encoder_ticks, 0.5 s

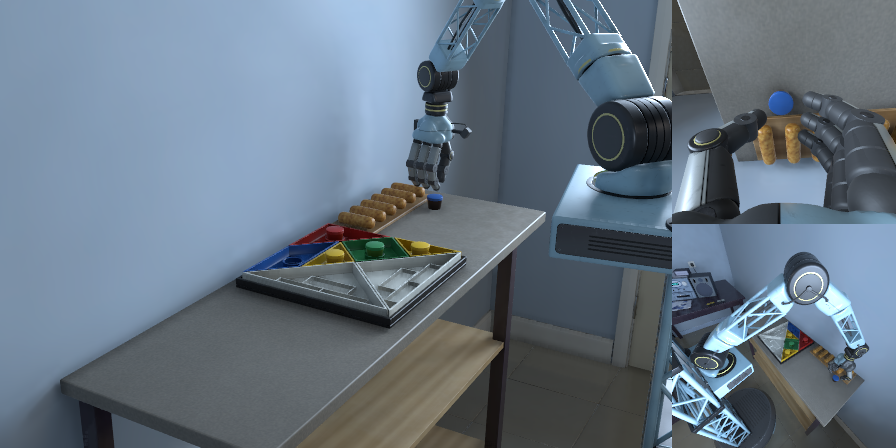R joints 45 45 4 97 -4 39 -112, 578 -474 87, -1 1 -100, 29 96 1, 46, tips 0 -36 176, 30 33 178, 0 34 178, -30 33 178. Torso joints 595. Camera -6 1749 805, 34 -87 -35, -93 -36 0
2562,2560,2091,3147,2001,2494,770,46,0,-36,176,30,33,178,0,34,178,-30,33,178,595

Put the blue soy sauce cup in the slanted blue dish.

2569,2562,2094,3143,1995,2492,754,46,0,-36,175,30,33,178,0,33,178,-30,33,178,595
